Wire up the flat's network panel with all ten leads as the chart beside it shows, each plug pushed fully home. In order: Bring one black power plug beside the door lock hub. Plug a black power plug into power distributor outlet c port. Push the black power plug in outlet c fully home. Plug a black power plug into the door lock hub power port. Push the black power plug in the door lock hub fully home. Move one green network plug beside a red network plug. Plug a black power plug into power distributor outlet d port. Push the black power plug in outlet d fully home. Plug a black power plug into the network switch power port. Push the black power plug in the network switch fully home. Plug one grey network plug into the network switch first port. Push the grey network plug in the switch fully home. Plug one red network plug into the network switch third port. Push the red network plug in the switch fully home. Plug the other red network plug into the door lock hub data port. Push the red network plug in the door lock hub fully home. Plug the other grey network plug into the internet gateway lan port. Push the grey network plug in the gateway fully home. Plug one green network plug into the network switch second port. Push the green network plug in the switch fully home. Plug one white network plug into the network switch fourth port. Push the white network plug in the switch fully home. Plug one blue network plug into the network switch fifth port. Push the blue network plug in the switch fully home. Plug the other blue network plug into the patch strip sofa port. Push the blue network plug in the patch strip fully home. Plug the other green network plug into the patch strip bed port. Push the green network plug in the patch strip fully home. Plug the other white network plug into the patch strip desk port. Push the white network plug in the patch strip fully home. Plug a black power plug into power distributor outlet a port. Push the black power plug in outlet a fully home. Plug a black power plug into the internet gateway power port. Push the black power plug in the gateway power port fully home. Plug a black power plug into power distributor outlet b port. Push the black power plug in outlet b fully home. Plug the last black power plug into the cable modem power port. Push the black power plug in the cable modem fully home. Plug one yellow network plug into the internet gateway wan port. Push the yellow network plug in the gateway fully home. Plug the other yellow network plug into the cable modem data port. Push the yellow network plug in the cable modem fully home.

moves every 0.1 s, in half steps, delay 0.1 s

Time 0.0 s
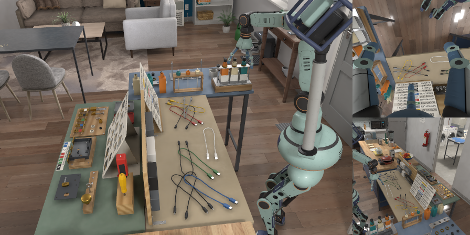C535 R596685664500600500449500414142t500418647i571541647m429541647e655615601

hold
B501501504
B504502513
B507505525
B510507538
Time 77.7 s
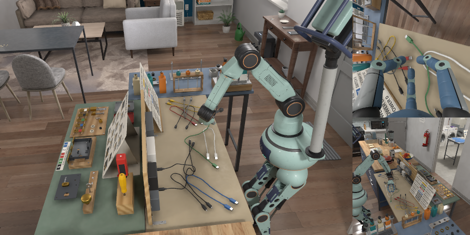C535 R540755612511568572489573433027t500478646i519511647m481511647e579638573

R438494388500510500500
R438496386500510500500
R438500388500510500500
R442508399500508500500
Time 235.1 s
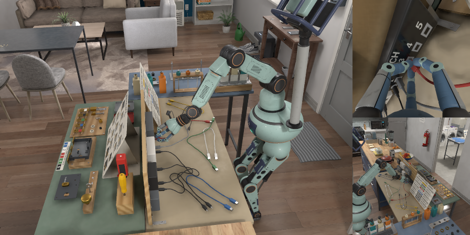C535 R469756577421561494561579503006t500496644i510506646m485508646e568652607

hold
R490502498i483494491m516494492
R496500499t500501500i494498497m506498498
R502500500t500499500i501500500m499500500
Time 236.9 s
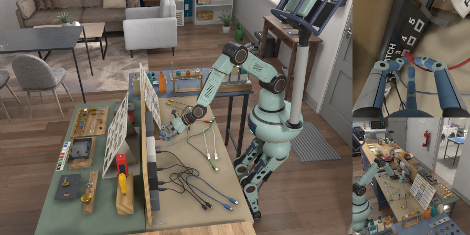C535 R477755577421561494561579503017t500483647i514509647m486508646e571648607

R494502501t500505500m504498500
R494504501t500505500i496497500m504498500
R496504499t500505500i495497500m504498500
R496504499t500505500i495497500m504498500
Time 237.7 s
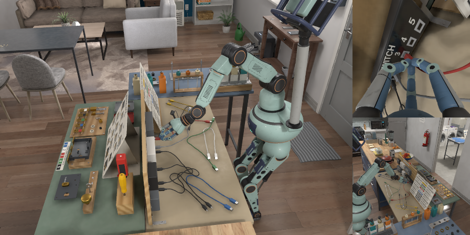C535 R475756577421561494561579503000t500494648i507505649m492505648e570649607

R482494497t500509495i488492493m510493494
R478494496i488491492m511492494
R476496496
R480498497
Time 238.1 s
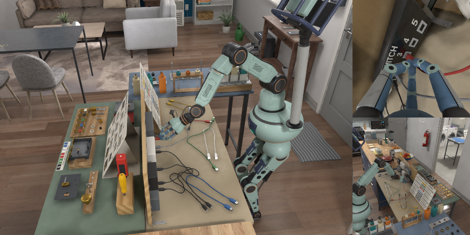C535 R474755577421561494561579503000t500497647i507507649m492507648e570649607

R480496499
R480496499
R480496499
hold
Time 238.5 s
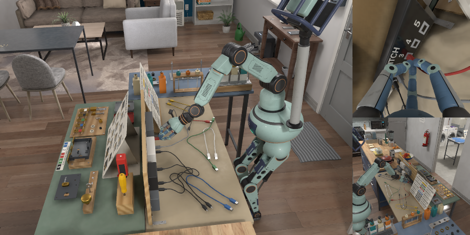C535 R473755577422562494562579503001t500498646i508508650m492509648e570649607

hold
hold
hold
hold
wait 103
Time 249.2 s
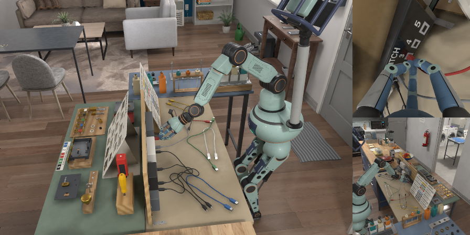C535 R473754577422562494562578503001t500499646i508509650m492509649e570649607

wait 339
R492500499500500502500
R502502498
R506502499500500500500t500499499i492492494m506493495
R508500499t500491500i502498496m498498497
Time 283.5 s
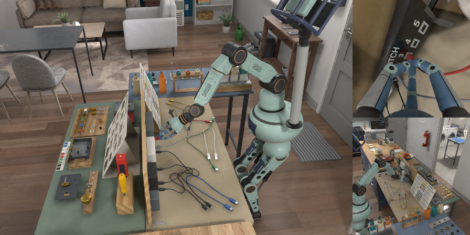C535 R474755577422562494562578503000t500497646i507506649m493507648e570648607

R510496500t500486500i508503498m492502499
R510492502t500487501i509504499m492504500
R512490502
R514486502500498500500t500497500
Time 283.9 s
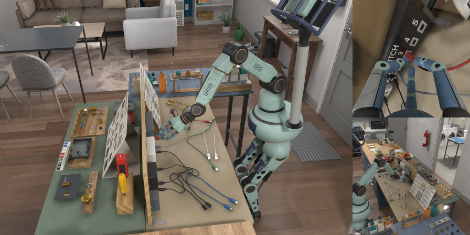C535 R476754577422562494562578503016t500483647i514508647m486508647e572647608

R522480504505492497500
R529474509511482494500t500497500i503502500m497502500
R536470514522466492500m497501500
R537470521529452487500
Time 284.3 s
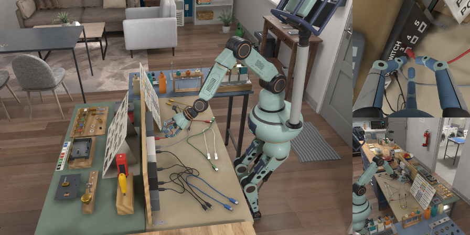C535 R481749578425565490563576515023t500480647i517510647m484510647e575642610

R536474526519450475500
R535482534508456465500
R534486538506454465500
R530490538507446471500
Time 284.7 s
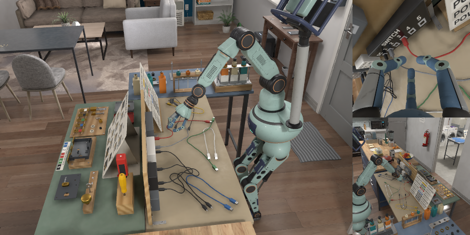C535 R490745584445580476565559547026t500479647i518511647m482510647e581633620

R526494537513440482500
R522498536518436491500
R522500536519434495500
R522502538517434497500
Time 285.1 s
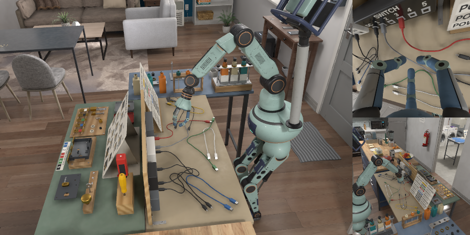C535 R497744591469588465542546579026t500479647i518511647m482510647e581632627

R520502538515434496500
R520502536513434496500
R522502536509434495500
R523502541507432495500
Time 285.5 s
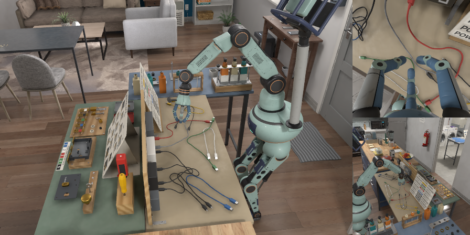C535 R502744599489593464498536593027t500479647i519511647m482510647e579633631

R525502543505432493500
R527502543503432492500
R528504547500434490500
R532506550496434487500
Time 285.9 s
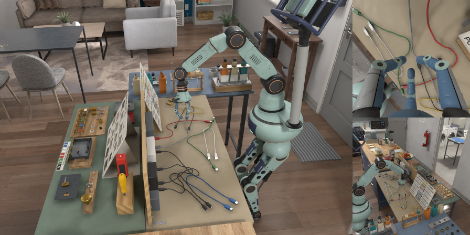C535 R509744609512594467453535581027t500479647i519511647m482510647e574637634

R535508557493434485500
R539512566491436480500
R551522582486442473500
R559532591483450469500
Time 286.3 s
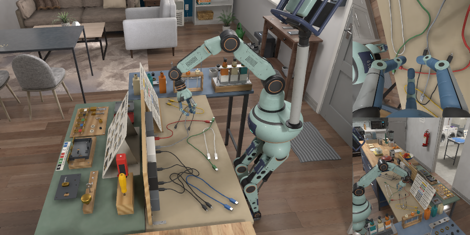C535 R518746623539588473425547547027t500479647i519511647m482510647e568643638

R558544585483468467500
R554554566489484470500
R542558542494494477500
R527550519497500483500
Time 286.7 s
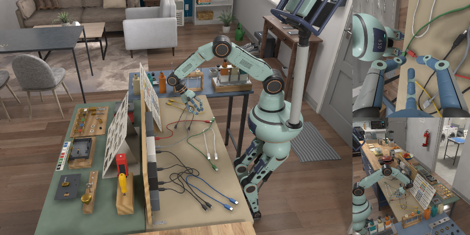C535 R532757640564573474432569525027t500479647i519511647m482510647e558656647

R519542507500500488500
R512530502501500494500
R506514499500500498500
R502504498
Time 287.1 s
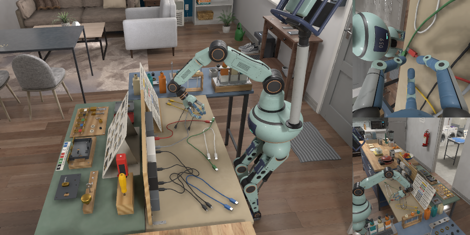C535 R535764641568568474436573525027t500479647i519511647m482510647e555661648

hold
hold
R514502492500498500500
R527506482500494500500
R534516479500492500500
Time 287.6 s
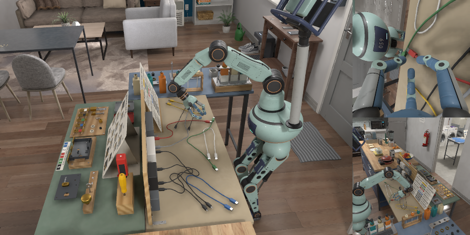C535 R537764641568568474436573524027t500479647i519511647m482510647e556661648

R532526481500492500500
R520530487500492498500
R511528494500494498500
R505522497500496500500
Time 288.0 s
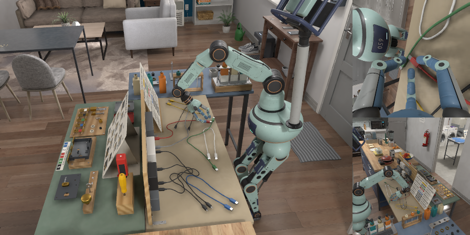C535 R543769637570568478435573520027t500479647i519511647m482510647e555660644

R502514500
hold
hold
R502504500t500506500i496500501m504500501
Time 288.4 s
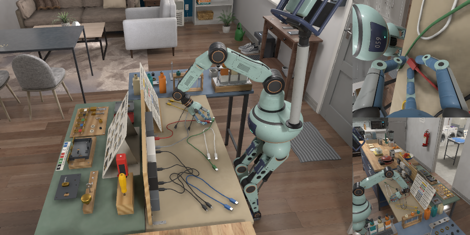C535 R543772637570568480435573519025t500479647i518508646m482508646e554662644

hold
Rt500506499i495500500m505500500
Rt500506500i495500500m505499500
Rt500505500i499502500m501501500
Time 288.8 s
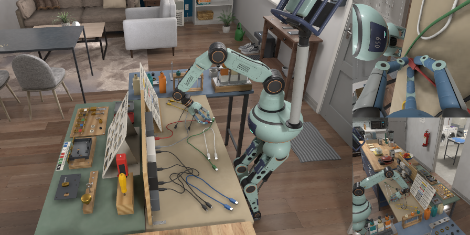C535 R544772637570568480435573519015t500485647i515506646m486506647e554662644

Rt500505500
Rt500505500
Rt500505500
Rt500503498i495499498m506499498
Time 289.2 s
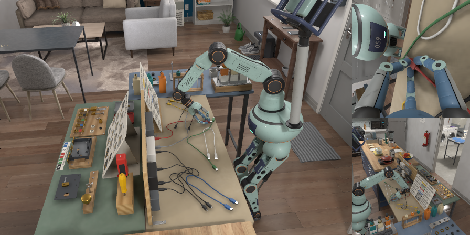C535 R544772637570568480435573519011t500491647i515506646m486506647e554662644

Rt500507495i488495494m513495494
Rt500512492i482491490m519491489
Ri482491490m518491489
Ri482492490
Ri482493490
hold
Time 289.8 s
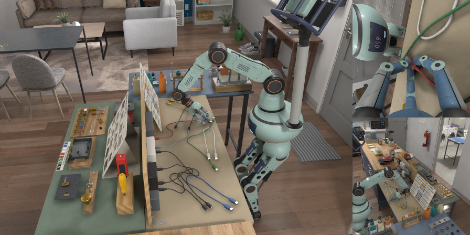C535 R544772637571568480435573519007t500494645i513505646m488505646e554662644

hold
R498498500t500509495i483494491m517493490
R498496498
R500490498t500507496i484495491m516494491
R500484500i484495492
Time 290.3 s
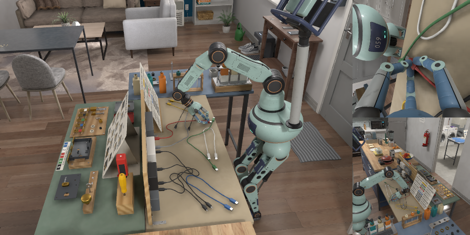C535 R544772636570568480435573519006t500494645i513505646m488505646e554662644

R500478502t500506497m516495491
R500472500500498502500
R497468491499496504500
R491466480499498506500
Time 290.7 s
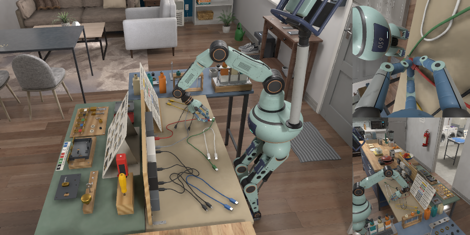C535 R543767636570569480434573519006t500494645i513505646m488505646e556659644

R487462457502506513500
R487458433505516519500
R490468407505532521500t500505497i483495491
R493480387505548521500
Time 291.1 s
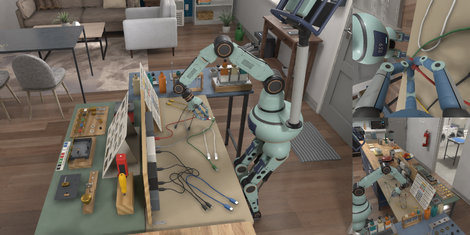C535 R541759627562575478428566523006t500495645i513506646m488505646e562650639

R497488390506556515500
R499494396506560511500
R499496400505564509500t500504498i484496491m517496491
R499496409503562507500
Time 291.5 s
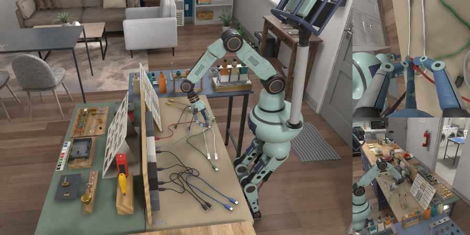C535 R539756603540583462436555554006t500495644i513506646m487505646e572639632

R497496410503562505500
R495496412504564503500
R493496413502564500500
R490496415500562500500
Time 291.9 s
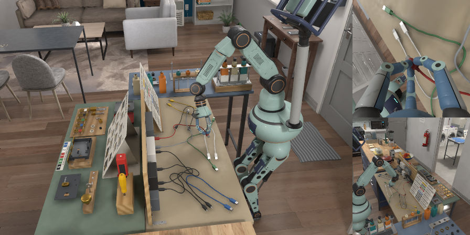C535 R538756582517586452467551580007t500495644i513506646m488506646e579633626

R486496416500562500500t500503499i483496492
R480494417498562500500
R475492419496562499500
R469492422496562501500i482496491
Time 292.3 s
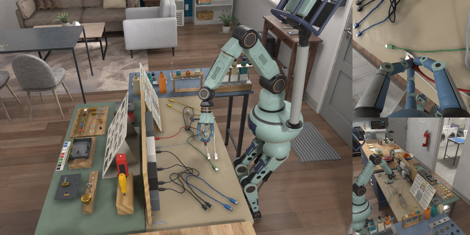C535 R534755564494586450507550586007t500494645i513506646m488506646e585631619

R463492421498558510500m517496491
R457492422503552521500
R450492426511544532500i483496491
R444492434514538537500t500502499
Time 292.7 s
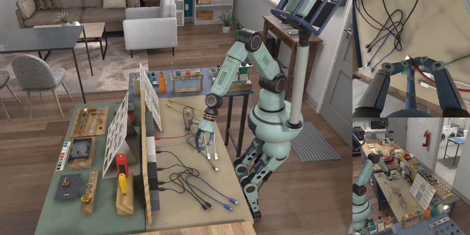C535 R525753547468585457538553576007t500495645i513507646m488506646e588633609

R441490441502544527500
R436490446487554516500m518496491
R432496456480558511500
R428500461476558508500
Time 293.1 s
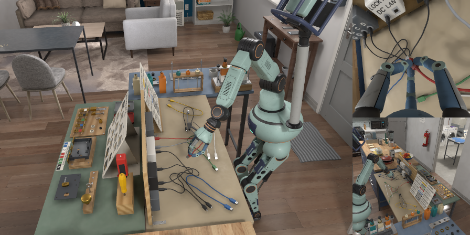C535 R512751535441577475552559561007t500495645i513507646m488506646e588640596

R425504465474554508500
R422510470474554508500m518496490
R426516479476546508500
R434518485480536509500
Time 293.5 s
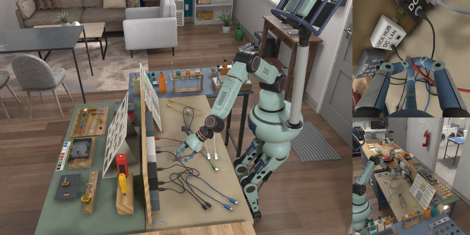C535 R496752528430571489567570524007t500495645i513506646m488506646e582652586

R447518489489522506500
R459518493495510505500t500501499i482496490
R470514497497504506500
R480510499497502504500t500507496i486493492m514493492
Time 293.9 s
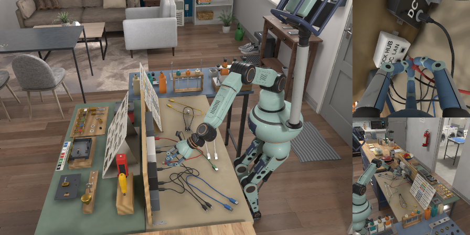C535 R484756526426567496567574504007t500494645i513506646m488506646e577663581

R490504498
R496502499
hold
hold
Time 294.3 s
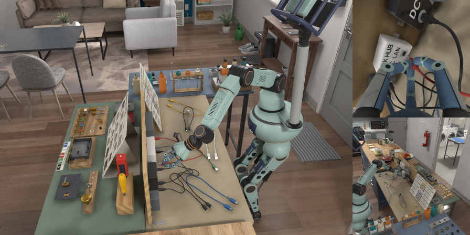C535 R481757525425566496566575503006t500495644i513506646m487505646e576666581

R496502501499500506500
R490502500498498512500
R488502498
R490500498
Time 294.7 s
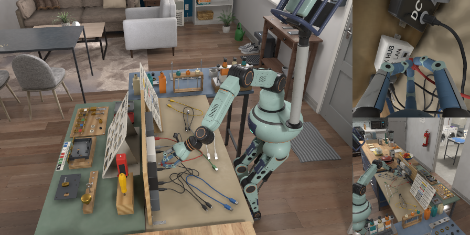C535 R480757525422562495562579503006t500495644i513506646m487505646e576667581

R490500498
R492500501
R492500501
R492500499
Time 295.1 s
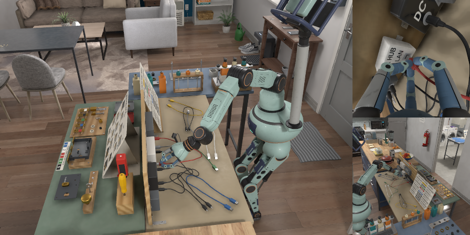C535 R478757525421562495562579503006t500495644i513506646m487505646e575668581

hold
hold
R494502499t500508496i484493492m516492491
R492502501t500508495i483492490m517491490
